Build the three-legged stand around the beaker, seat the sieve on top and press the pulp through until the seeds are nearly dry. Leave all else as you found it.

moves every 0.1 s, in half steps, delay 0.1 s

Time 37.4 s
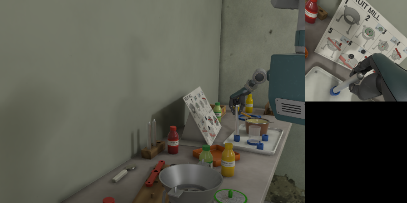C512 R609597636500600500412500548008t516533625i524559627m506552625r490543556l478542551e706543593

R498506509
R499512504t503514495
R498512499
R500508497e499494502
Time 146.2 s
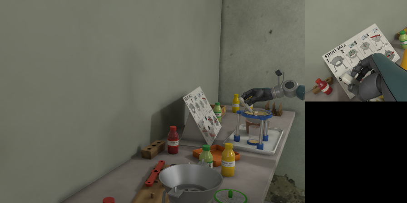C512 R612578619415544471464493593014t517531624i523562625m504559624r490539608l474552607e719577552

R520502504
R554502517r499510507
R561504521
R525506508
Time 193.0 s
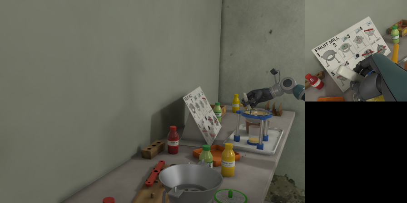C512 R615582619421555472469503595000t516539622i523555624m504554622r491531587l479540596e707587548

R523510501487500500500
R476510488
R442508479
R434504475497500500500
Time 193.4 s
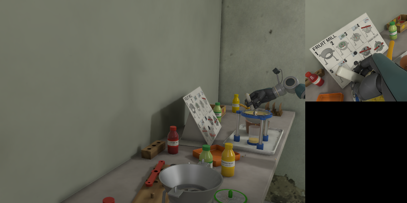C512 R616583619422554469469508595000t515539622i523555624m504554622r492531586l479540596e706587548

R472506486
R523506504
R555508516
R561508518
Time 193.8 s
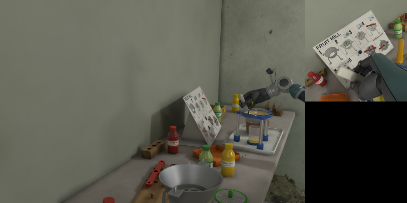C512 R614583618422555469469509595000t515539622i523555624m504554622r492531586l479540596e707587548

R524508505
R475510489
R443510480
R434506475r499500502
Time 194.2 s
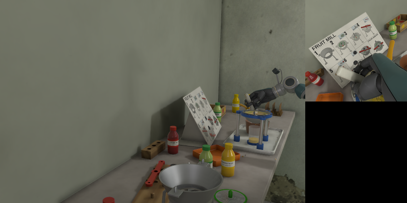C512 R616583619422555469469509595000t515539622i523555624m504554622r492530585l479540596e706587549

R469506487r499500503
R521506503r499501505
R555504516r499503507
R561506518r499505508
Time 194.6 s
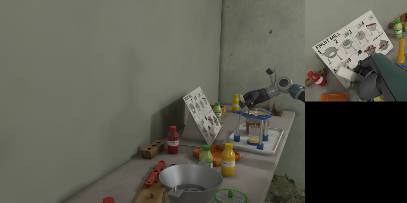C512 R612583618422555469469509595000t516539622i523555624m504553622r491529585l479540595e705587548

R524508505r499506508
R474508488
R445510479
R436508476
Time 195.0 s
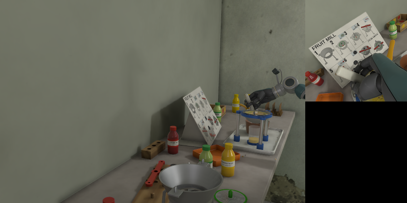C512 R616583619422555469469509595000t516540622i523555624m504554622r490529585l479540596e706587548

R471506488r501502502
R521506503r502503503
R554508514r501504505l502500500
R561508518r500505508
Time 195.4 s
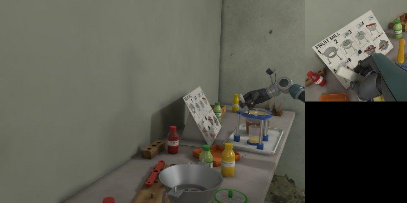C512 R614583618422555469469509595000t516540622i523555624m504554622r492530584l479540595e707587548

R524508505r499505509
R475510489
R446510480
R436506476r498502503
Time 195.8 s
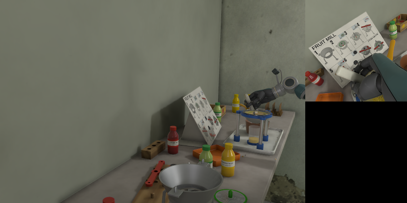C512 R617584619422555469469509595000t516540622i523555624m504554622r492529585l479540596e707587548

R469506487r498503505
R520506501r498504506
R554506514r498505509
R561508518
